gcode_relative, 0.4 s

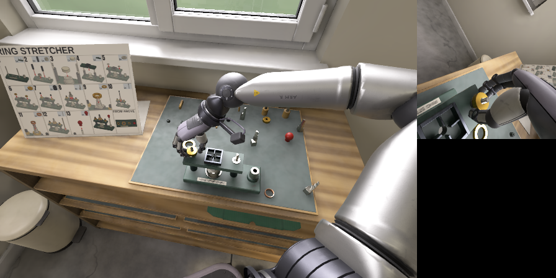R 417 -89 925, 0 -1 -100, 21 98 -1, 28, tips 13 19 105, 21 59 106, 5 59 105, -8 36 47. Base. Head -20 51. Camera 121 -28 1348, 59 -21 -78, -34 -94 0

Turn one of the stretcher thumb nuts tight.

G91 G1 X0.5 Y-0.1 Z0.0 A0.1 B0.1 C46.8 S30.7
M100 (index) 0.0 1.3 0.0
M100 (middle) 0.5 1.2 0.1
M100 (ring) 0.0 -1.3 5.0
